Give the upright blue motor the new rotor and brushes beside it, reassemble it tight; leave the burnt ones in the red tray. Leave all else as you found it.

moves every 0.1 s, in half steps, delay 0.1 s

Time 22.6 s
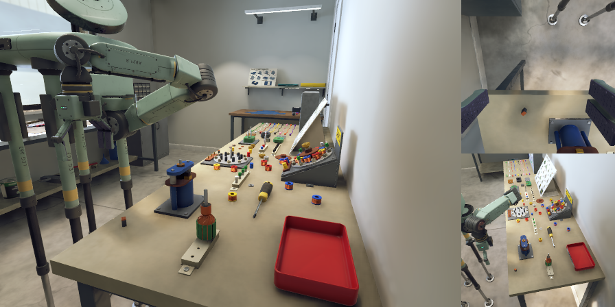C515 R409542409500600500531500595120e477497466

hold
R504488502
R512470505500498500500
R525446510500496500500
R540424518500494500500
R554414524500494500500
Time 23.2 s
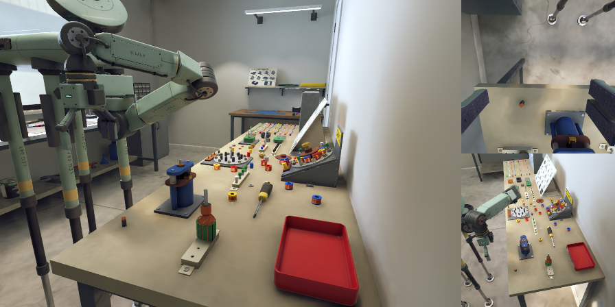C515 R413533410500600500529500596120e477496469

R567418529500492500500
R580434532501490499500
R592456539501488499500e508508568
R582478534501488499500e499496576
R558492526501492499500e494492562
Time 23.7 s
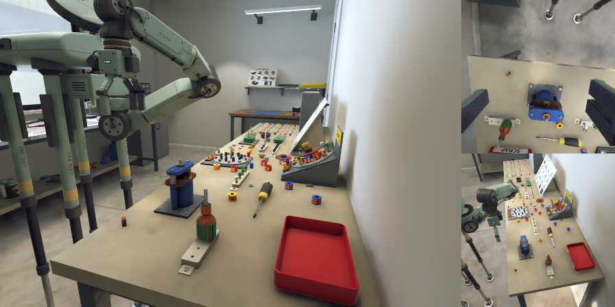C515 R434516419499600500520501598120e479495484

R533498516501496499500e495496534
hold
R504500499
R501500499
hold
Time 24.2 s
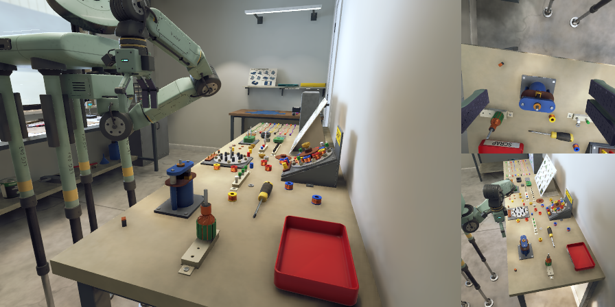C515 R440515421500600500518500598120e478494493

B505499497
B518498491
B534496484
B544495479
B546494477
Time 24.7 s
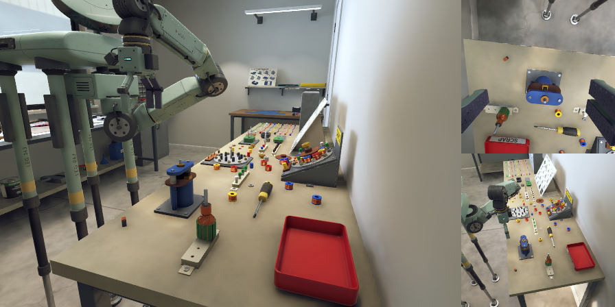C515 R447515414500600500521500598120e484494486

B541495479
B529497485
B513499494
hold
hold
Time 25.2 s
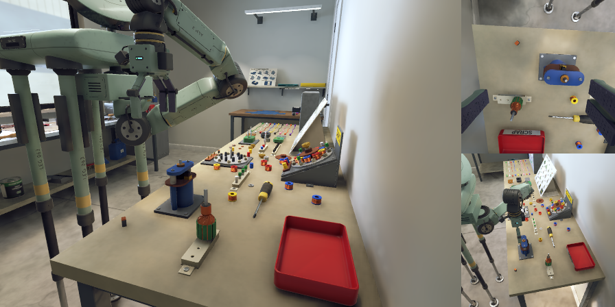C515 R456515401500600501526500596120e500494469

hold
hold
hold
hold
R514494506500492500460
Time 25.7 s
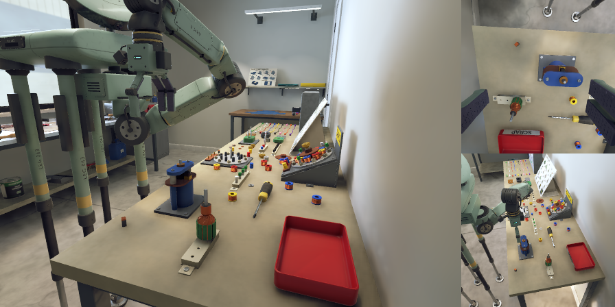C515 R455515402500600500526500596120e499494470

R532492514500480500460
R560506527500464500460
R582526537500452500460e493504590
R591540541500446500460e482498605
R593546543500444500460e484510593
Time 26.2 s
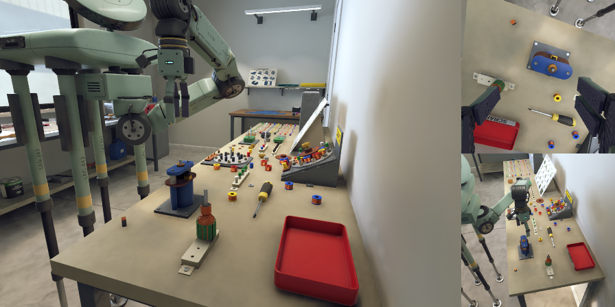C515 R470518408499600500496500600094e499495482

R593552543500444500460
R591554541500446497468
R590556540500446497500
R587556540499446499500
R589560538500448500500
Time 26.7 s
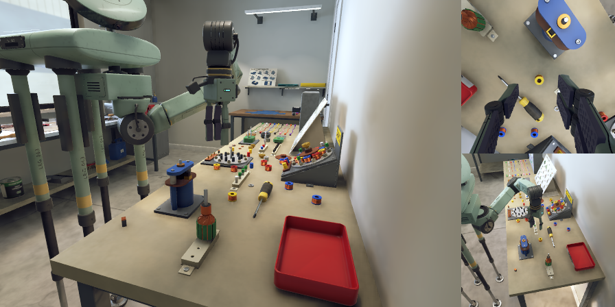C515 R496533420499600500446500584049e496501504

R589562538501448499500
R585564537500450497500
R583566538500450497500
R579572537500452497500
R568568530499460499500
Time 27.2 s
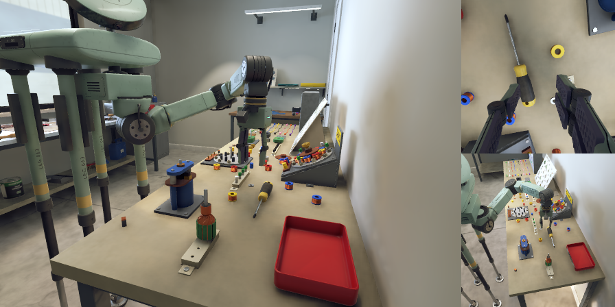C515 R520551430499600500412499548048e494508514

R550558522500470500500
R528542510501484499500
R511522501500494497500
hold
hold
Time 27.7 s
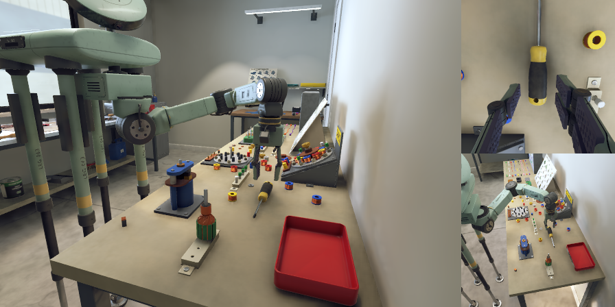C515 R529563434500600500405500530048e494514516

hold
hold
R500522500500502500500
R500544500500504500500
R500556500
R500552500
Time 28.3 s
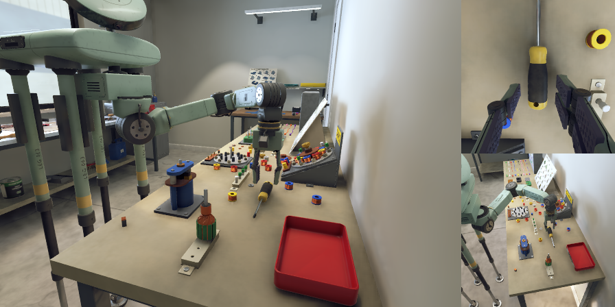C515 R529568434500600500405500532048e494517517

R500534500
R500514500500500500479
hold
hold
hold
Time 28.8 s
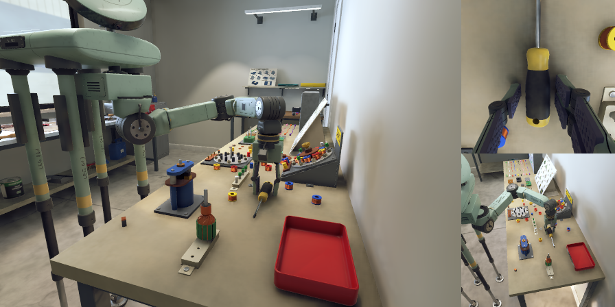C515 R529575434500600500405500532044e495520517

hold
hold
R500496500
R500472500
R500444497500502500500
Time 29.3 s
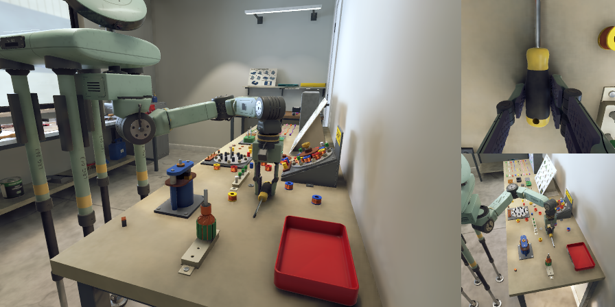C515 R529575434500600500405500532033e495520517

R497424484504510499500
R493420466510518496500
R490414444515528492500
R489412431519536491500
R487410423519540488500
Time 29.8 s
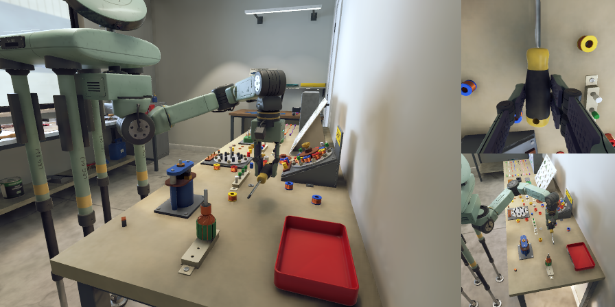C515 R528556427503600506410500544033e497508508

R486416421519542485500
R486418419518544484500
R486420416518546481500
R486424413517546480500
R486428410514548477500
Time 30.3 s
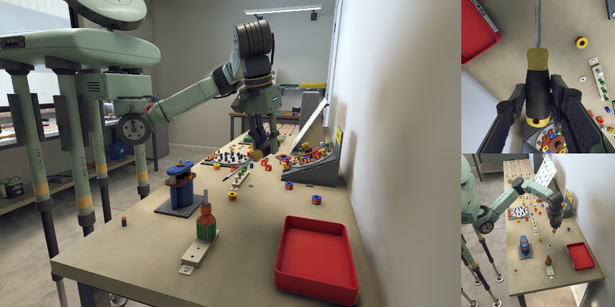C515 R524532405523595519436500577033e498492481

R485434406511550474500
R485440403510550472500
R483450397509554471500e484486434
R481460390506558468500e495504440
R482488387502558466500e511530450
